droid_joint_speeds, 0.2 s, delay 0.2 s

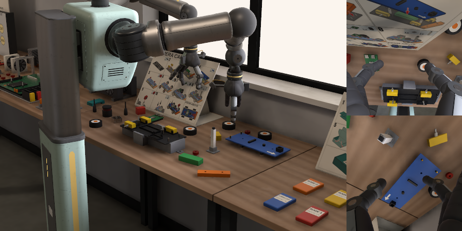R joints 103 28 -115 99 -69 8 103, 532 -142 922, 0 1 -100, 54 84 0, 67, tips 0 -43 144, 23 101 131, 0 42 146, -23 101 131. L joints 109 36 -117 102 -71 11 -100, 536 202 961, 1 0 -100, 26 -97 0, 75, tips 0 47 144, 23 -103 129, 0 -46 146, -23 -103 129. Torso joints 753. Base. Camera -624 -1819 1623, 44 83 -33, 88 -47 0

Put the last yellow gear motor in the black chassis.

[-0.29, -0.51, 0.05, -0.44, 0.06, -0.09, 0.12, 0.46, 0.000, 0.000, 0.000, 0.000, 0.000, 0.000, 0.000, 0.000, 0.000, 0.000, 0.000, 0.000, 0.00, 0.00, 0.00, 0.00, 0.00, 0.00, 0.00, 0.40, 0.000, 0.000, 0.000, 0.000, 0.000, 0.000, 0.000, 0.000, 0.000, 0.000, 0.000, 0.000, 0.000, 0.000, 0.000, 0.00]
